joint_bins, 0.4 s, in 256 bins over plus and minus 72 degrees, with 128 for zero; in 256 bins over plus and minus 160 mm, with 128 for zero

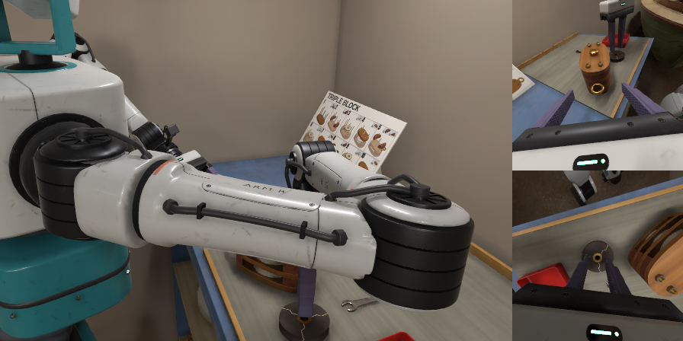R joints 87 59 -97 122 -96 83 -75, 378 -243 68, 0 0 -100, 67 74 0, 40. L joints 111 53 -146 123 -134 -11 29, 404 63 106, 23 -83 -50, -96 -27 0, 116. Torso joints 391. Base. Camera -59 -652 552, 58 72 -38, 79 -62 1

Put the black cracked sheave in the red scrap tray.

125 128 126 127 125 125 128 79 125 128 130 126 128 128 126 231 134 128 128 128
